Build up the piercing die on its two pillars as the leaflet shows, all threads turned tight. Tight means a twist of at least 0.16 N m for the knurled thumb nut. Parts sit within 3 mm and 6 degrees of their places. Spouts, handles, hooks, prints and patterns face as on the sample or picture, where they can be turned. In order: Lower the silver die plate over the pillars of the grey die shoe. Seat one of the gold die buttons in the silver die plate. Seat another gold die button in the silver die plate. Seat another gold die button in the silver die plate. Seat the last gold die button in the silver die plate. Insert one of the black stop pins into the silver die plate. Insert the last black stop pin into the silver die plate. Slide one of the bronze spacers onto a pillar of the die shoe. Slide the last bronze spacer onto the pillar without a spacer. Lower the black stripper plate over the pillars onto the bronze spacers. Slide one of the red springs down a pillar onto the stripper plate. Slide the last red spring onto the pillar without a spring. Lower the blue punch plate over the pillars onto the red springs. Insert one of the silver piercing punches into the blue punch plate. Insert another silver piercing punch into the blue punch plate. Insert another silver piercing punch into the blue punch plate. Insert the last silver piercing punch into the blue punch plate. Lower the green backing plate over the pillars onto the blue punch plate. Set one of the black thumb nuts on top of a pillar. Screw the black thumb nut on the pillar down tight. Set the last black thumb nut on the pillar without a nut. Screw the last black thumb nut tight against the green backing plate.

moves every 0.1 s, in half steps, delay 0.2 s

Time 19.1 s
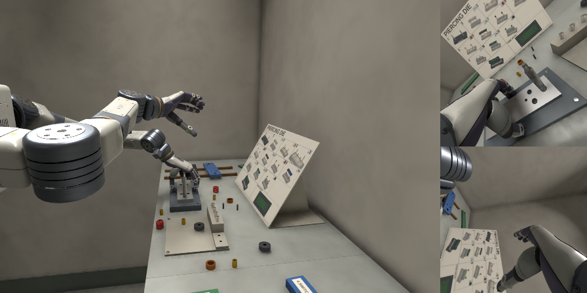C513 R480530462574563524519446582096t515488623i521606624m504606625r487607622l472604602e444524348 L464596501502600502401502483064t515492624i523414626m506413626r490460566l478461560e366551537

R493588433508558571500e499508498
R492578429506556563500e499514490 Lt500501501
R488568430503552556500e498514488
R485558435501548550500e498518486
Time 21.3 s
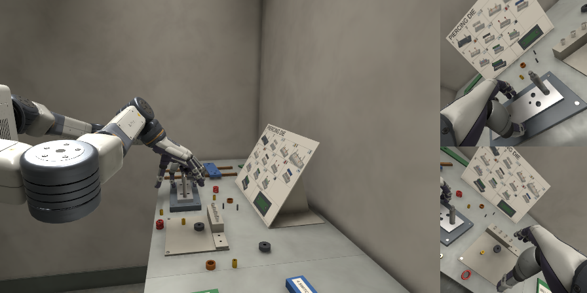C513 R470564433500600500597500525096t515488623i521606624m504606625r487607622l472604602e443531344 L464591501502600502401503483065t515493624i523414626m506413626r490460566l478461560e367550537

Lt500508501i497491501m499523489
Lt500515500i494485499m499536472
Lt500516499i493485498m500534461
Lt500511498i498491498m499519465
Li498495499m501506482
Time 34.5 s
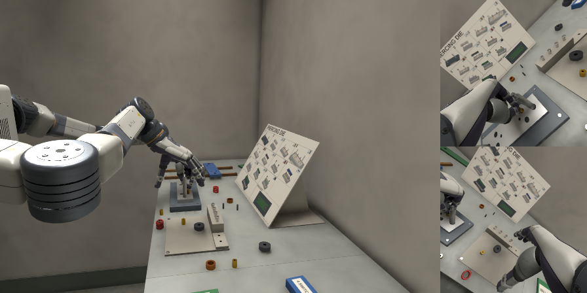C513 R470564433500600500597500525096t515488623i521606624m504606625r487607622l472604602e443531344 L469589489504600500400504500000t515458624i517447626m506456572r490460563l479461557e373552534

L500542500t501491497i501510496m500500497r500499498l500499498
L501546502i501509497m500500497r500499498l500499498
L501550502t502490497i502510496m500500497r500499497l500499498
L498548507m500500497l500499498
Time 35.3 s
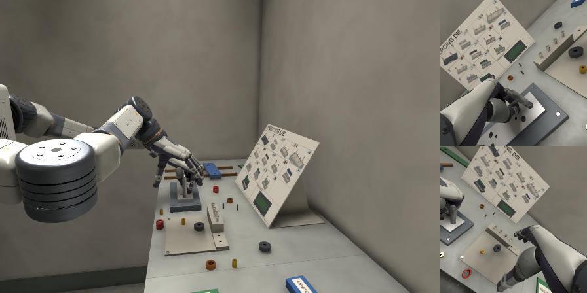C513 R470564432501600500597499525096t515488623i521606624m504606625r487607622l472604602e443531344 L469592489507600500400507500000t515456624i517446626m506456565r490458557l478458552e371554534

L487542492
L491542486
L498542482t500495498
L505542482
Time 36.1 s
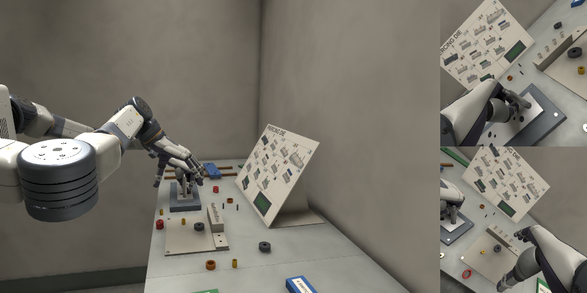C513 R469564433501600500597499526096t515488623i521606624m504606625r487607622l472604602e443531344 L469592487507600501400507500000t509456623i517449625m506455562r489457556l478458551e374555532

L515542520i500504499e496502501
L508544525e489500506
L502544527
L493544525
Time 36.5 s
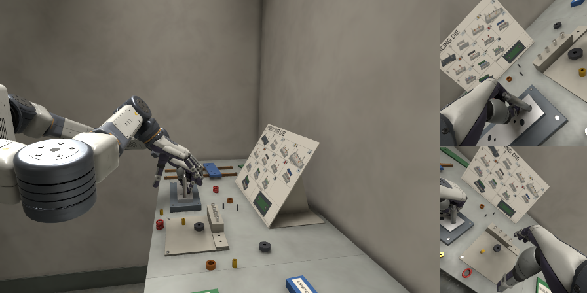C513 R469563432501600500597499525096t515488623i521606624m504606625r487607622l472604602e443531344 L471592488505600500400505500000t510461625i518455624m506455562r489457556l478458551e375554532

L488544521
L487532506t505501501i499495502m500501504r500501503l501501503
L492514496t506492499i501505498m500501503r500501502l501501502
L495496491t507494500i501504499
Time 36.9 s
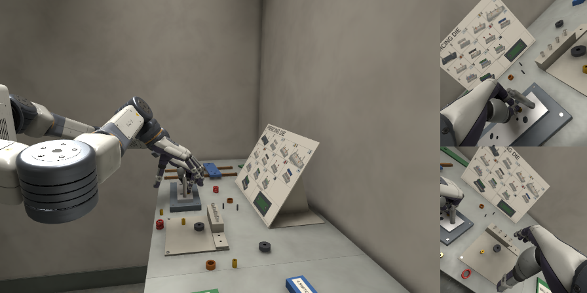C513 R470564432501600500597499525096t515488623i521606624m504606625r487607622l472604602e443531344 L470592490506600500400506500000t509454623i517453624m506455563r489457557l478459551e372553534

L498478492t507503501i499495500m500500504r500501503l501501502
L498468494t507514501i497483502m500500505r501503504l501501506
L497464497t507518501i497483501m500500503r500501507
L497478499m500500502
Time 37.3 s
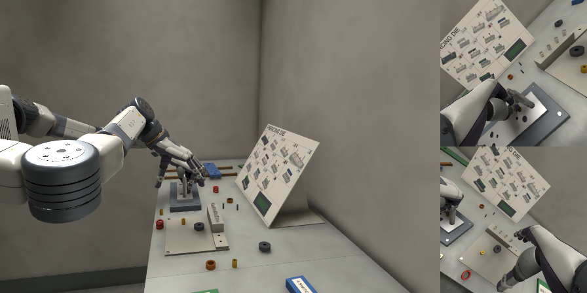C513 R471564433500600500597500526096t515488623i521606624m504606625r487607622l472604602e443531344 L470590489504600500400504500000t508456624i517451624m506456567r490459560l479460554e373552534

L501490502t501507500m500500502l500500502
Li500498500r500500501
Lm500500502
Lm500500502
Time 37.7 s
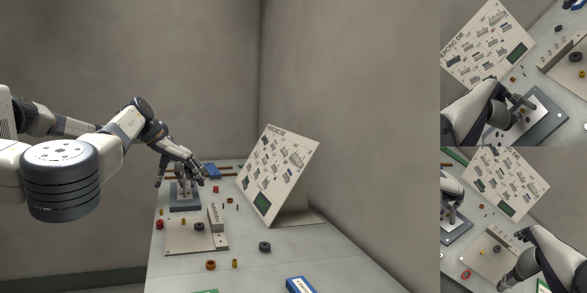C513 R470564433500600500597500526096t515488623i521606624m504606625r487607622l472604602e443531344 L469586489504600500400504500012t515472625i515435626m506456571r490460566l479461559e374551534

L500496500
L500472500498502501500m500500502
L500440500496504499500
L496406495494506500500
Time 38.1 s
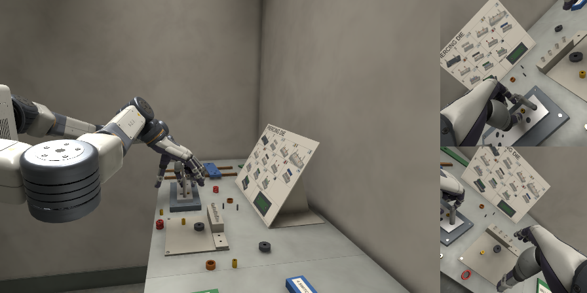C513 R470564433500600500597500526096t515488623i521606624m504606625r487607622l472604602e443531344 L469585489504600500400504501012t515472625i515434626m506456574r490460566l479461560e374551534

L487394485492506501500
L469408462490508501500e509466508
L448436437490510501500
L432470419490510501500
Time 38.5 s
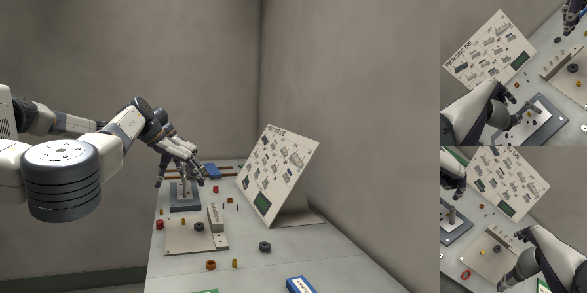C513 R470564433500600500597500525096t515488623i521606624m504606625r487607622l472604602e443531344 L467567486504600495400504504012t515472625i515434626m506456574r490460566l479461560e376545536

L426498413490510501500
L432538421490508503500
L445568434490510503500
L466598460490510501500
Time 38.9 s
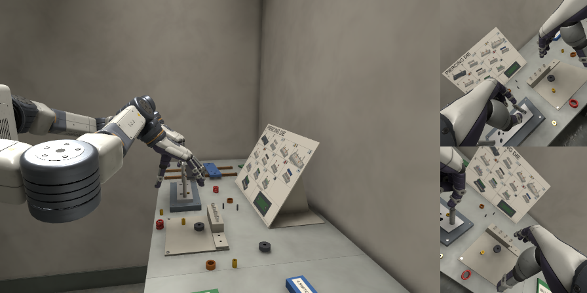C513 R470564433500600500597500526096t515488623i521606624m504606625r487607622l472604602e443531344 L454565471503599489401504510012t515472625i515434626m506456574r490460566l479461560e374546536

L484612482490508501500
L495608497492506501500
L500592500492506501500
L500566500
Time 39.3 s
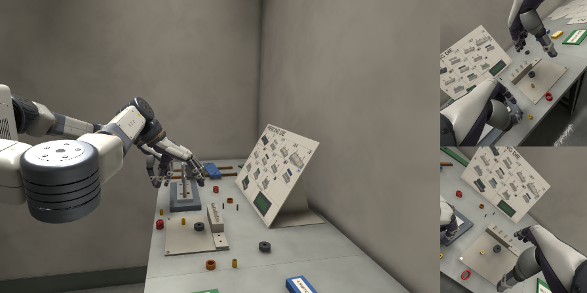C513 R470564433500600500597500525096t515488623i521606624m504606625r487607622l472604602e443531344 L449582465501599483401504515012t515472625i515434626m506456574r490460566l479461560e367553536

L500546500
L500524500
hold
hold
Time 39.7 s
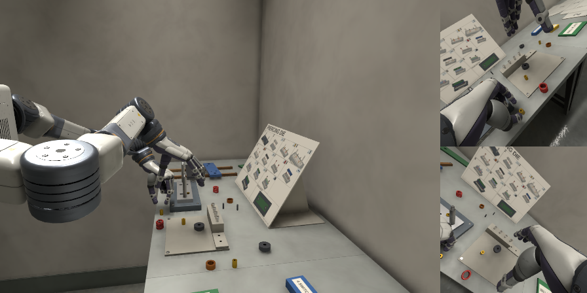C513 R470564433500600500597500525096t515488623i521606624m504606625r487607622l472604602e443531344 L449594465501598480402504517012t515472625i515434626m506456574r490460566l479461560e364557535

hold
L501508497
L501516496e504500499
L501526496
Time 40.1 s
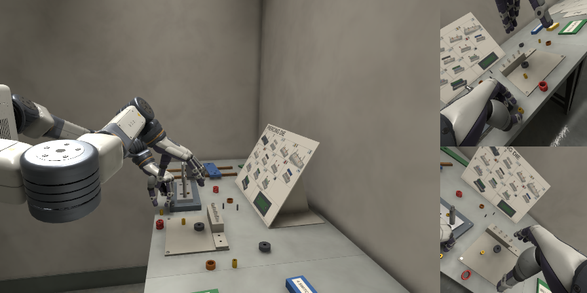C513 R470564433500600500597500525096t515488623i521606624m504606625r487607622l472604602e443531344 L450594465501598480402504517012t515472625i515434626m506456574r490460566l479461560e364557535

L501524497t500494500i500505500
L499520498t500495499i500505499m500500499
L499512498t500496500i500504500m500501500
L500506500t501497499i501504499
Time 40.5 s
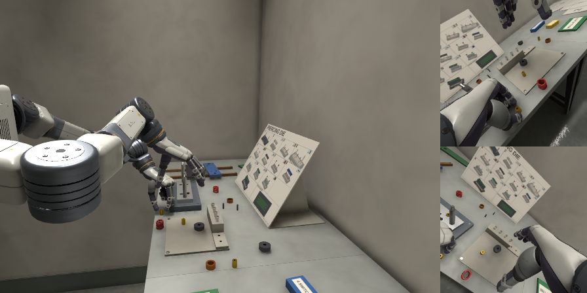C513 R470564433500600500597500525096t515488623i521606624m504606625r487607622l472604602e443531344 L450599464501598480402504517006t515468624i515439625m506456574r490460566l479461560e364558535

Lt500499500i500501500
Lt500497499i500504499m500500499
Lt500493498i501507498m500500497r500500497l500500497
Li501507498l501500497
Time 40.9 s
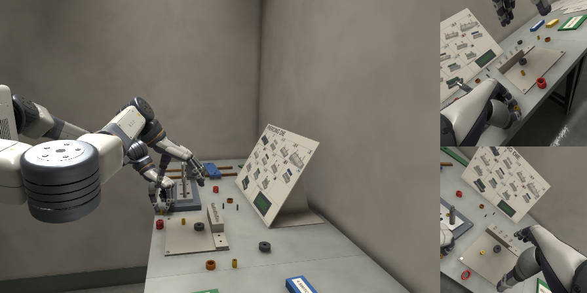C513 R470564433500600500597500525096t515488623i521606624m504606625r487607622l472604602e443531344 L450600464501598480402504517002t515466624i516441625m506457574r490460566l479461559e364558535

Li501506498m500500497r500500497
Lm500500497r500500497l501499498
Lt502494498m500500497l501500498
Lm500500497r500500497l500500498
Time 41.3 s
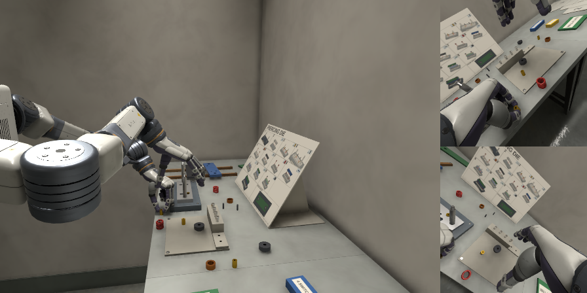C513 R470564433500600500597500526096t515488623i521606624m504606625r487607622l472604602e443531344 L450600464501598480402504517000t515465623i516443625m506457570r490460562l479460556e364558535

Lm500500497r500500497l500500498
hold
L500492500m500500497r500499497l500499498
L500480500
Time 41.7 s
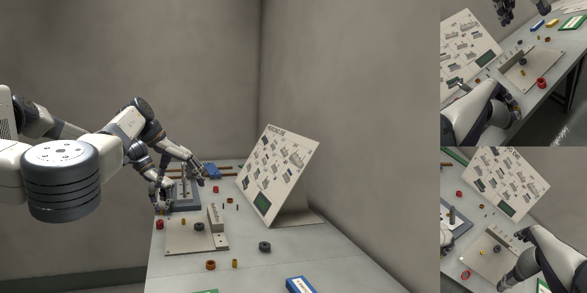C513 R470564433500600500597500525096t515488623i521606624m504606625r487607622l472604602e443531344 L450600464501598480402504517000t515465623i516443625m507456567r490460559l479460553e364558535

L500456500500498500500
L500436500m500499498r500499499l500499499
L500410500500494500500
L502396506501492502500
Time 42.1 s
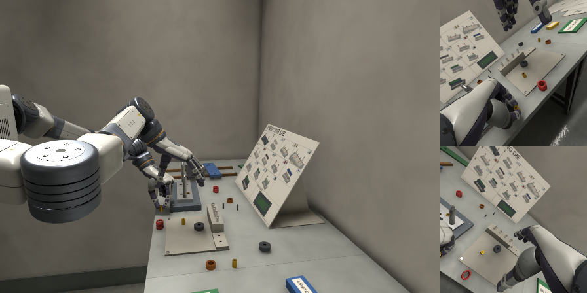C513 R470564433500600500597500525096t515488623i521606624m504606625r487607622l472604602e443531344 L450593464501598480401504516000t515465623i516443625m507456564r490459557l478459552e365556536

L511394522500490500500r499498499l500500499
L524406543500490500500
L539436569500490500500
L549466587501492502500
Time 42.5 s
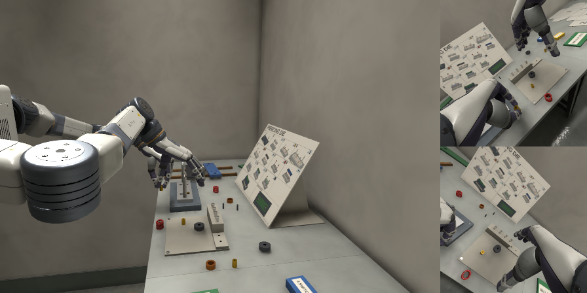C513 R470564433500600500597500525096t515488623i521606624m504606625r487607622l472604602e443531344 L452572469502598481401504510001t515465623i516443625m507455563r490457556l478458551e369549537

L552506595501490502500
L549534587500490500500
L532568561500490500500
L516586531499492498500
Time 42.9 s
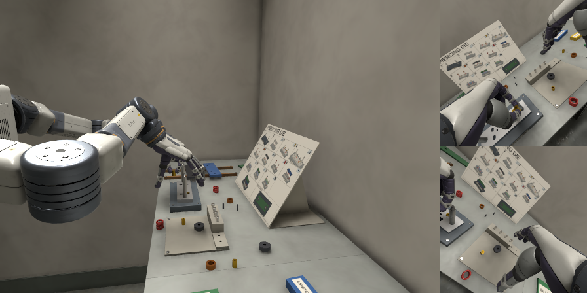C513 R470564433500600500597500526096t515488623i521606624m504606625r487607622l472604602e443531344 L462573486503598480400503503001t515465623i516443625m507455563r489457556l478458551e367547539

L505580509502494499500
L501558502
L502536499e496506499
L499528498499498498500
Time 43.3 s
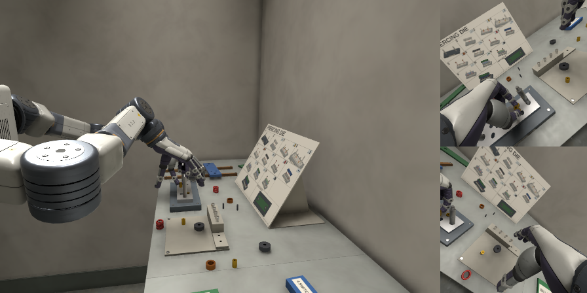C513 R470564433500600500597500525096t515488623i521606624m504606625r487607622l472604602e443531344 L463586488503598481400504500001t515465623i516443625m507455563r489457556l478458551e365551538

L500516500
hold
hold
hold
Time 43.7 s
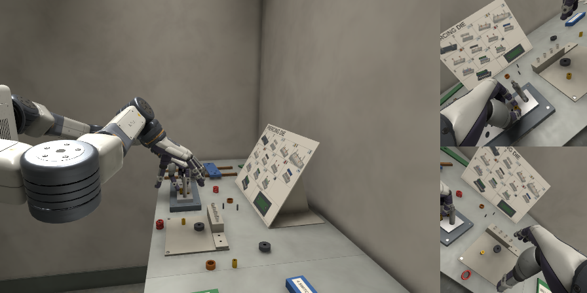C513 R470564433500600500597500525096t515488623i521606624m504606625r487607622l472604602e443531344 L463590488504598481400504499001t515465623i516443625m507455563r489457556l478458551e364551538

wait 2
L500502500
L500506500499500498500
L497506503492500488500
L493504504481500475500
L490502507476500466500
L490504507474500464500
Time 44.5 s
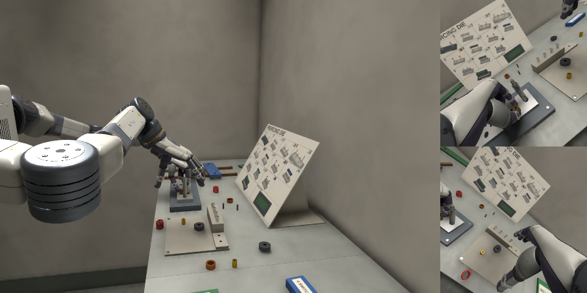C513 R471564433500600500597500525096t515488623i521606624m504606625r487607622l472604602e443531344 L463591488509597478400509499001t515465623i516443625m507455563r489457556l478458551e360552539

L490504507482500476500
L493504504493500490500
L500500500507500510500
L507500496518500524500
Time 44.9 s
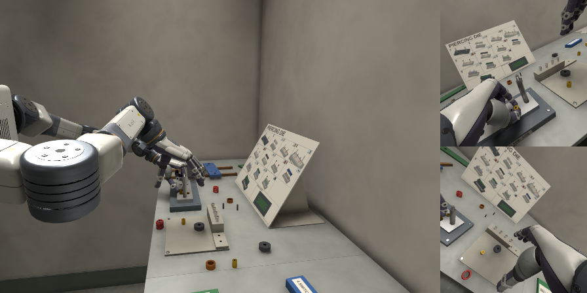C513 R470564433500600500597500526096t515488623i521606624m504606625r487607622l472604602e443531344 L462591489527590465404527497001t515465623i516443625m507455563r489457556l478458551e351551541

L510498493523500532500
L512498492524500534500
L508498493517500526500
L505500496511500513500
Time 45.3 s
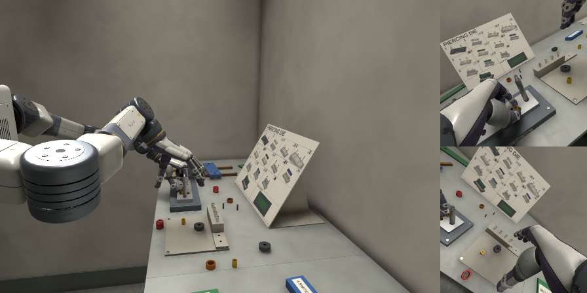C513 R470564433500600500597500525096t515488623i521606624m504606625r487607622l472604602e443531344 L463591489510597477401510499001t516465623i516442625m507455563r489457556l478458551e360552539

L501502497504500505500
L502504499
hold
hold
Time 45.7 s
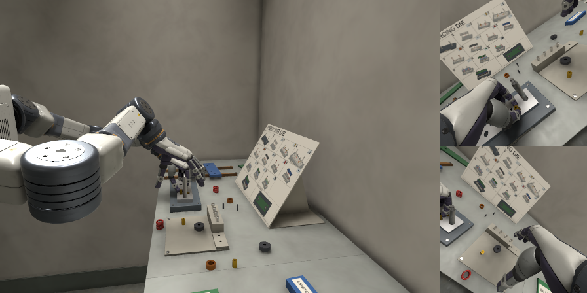C513 R470564433500600500597500526096t515488623i521606624m504606625r487607622l472604602e443531344 L463591488504598481400504499001t516465623i516443625m507455563r489457556l478458551e364552538

hold
L500502500t500497499i500503499
L500500500t500501500i500501500
L500498500t500501500i500499500
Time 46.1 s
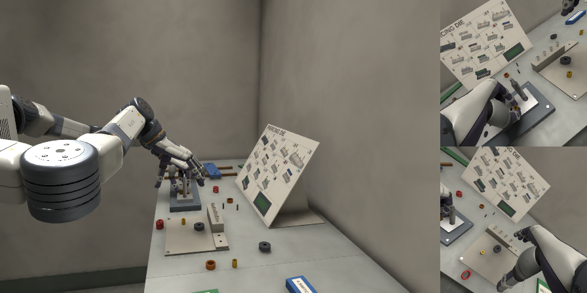C513 R470564433500600500597500525096t515488623i521606624m504606625r487607622l472604602e443531344 L463591488504598481400504499002t515466623i516442625m507455563r489457556l478458551e364552538

L500494500t500501500i500499500
L500482500
L500472500
L500476500
L500488500t500501500i500498500m500501504r500501502l500501501
Lt500502501i500497501r500502506l501502505
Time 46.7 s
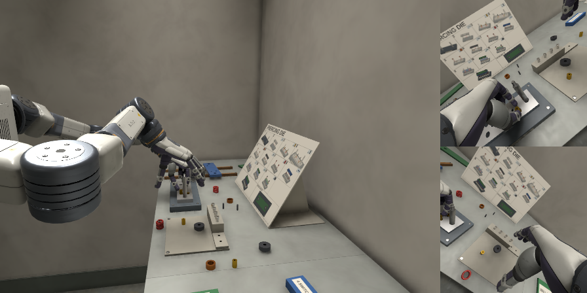C513 R470564433500600500597500525096t515488623i521606624m504606625r487607622l472604602e443531344 L463587488504598481400504499003t515466623i516441625m507455563r489457556l478458551e365551538

Li499497501m500502505r500501504l501501504
Lm500500506r501503504l501501506
Lt500496500i500505500m499500507r500501506l501501505
L500502500t500495500
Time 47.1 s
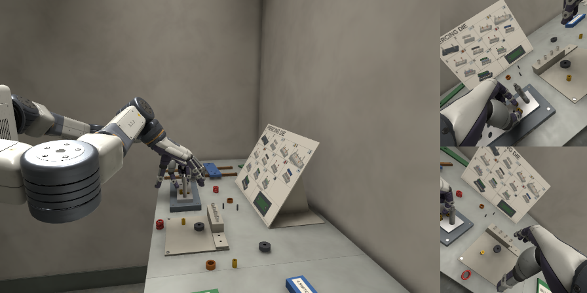C513 R470564433500600500597500525096t515488623i521606624m504606625r487607622l472604602e443531344 L463587488504598481400504499006t515468624i516438626m507457568r490459560l478460555e365551538

Li501506500
Lt500496500i501506500r500500501
L499506498t500496500i501506500
L499514498t500496500
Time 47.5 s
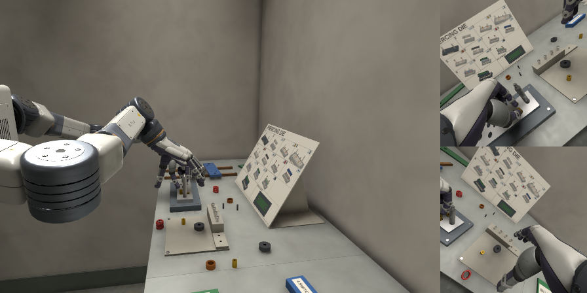C513 R470564433500600500597500525096t515488623i521606624m504606625r487607622l472604602e443531344 L463587488504598481400504499000t515464624i516444626m506457574r490460566l479461560e365551538

L500524500t500496500
L501526502t500496500
L501532502t500497499i501506498
L500532500t500494498i501510497m501500497r500500497l500499498
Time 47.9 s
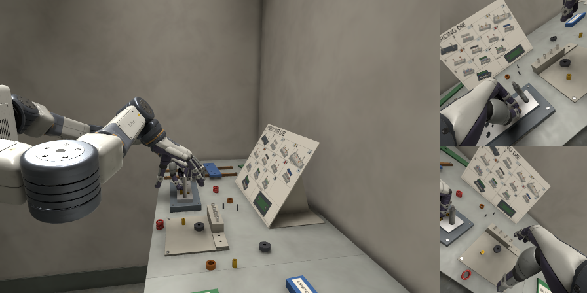C513 R470564433500600500597500525096t515488623i521606624m504606625r487607622l472604602e443531344 L463590488504598481400504499000t516459624i517448626m506457574r490460566l479461560e364552538

L500538500l501500497
L501548502m500500497r500500497l501500497
L499550509m500500497r500500497l501500498
L492548520t499488496i501509497m500500497r500500497l500500498
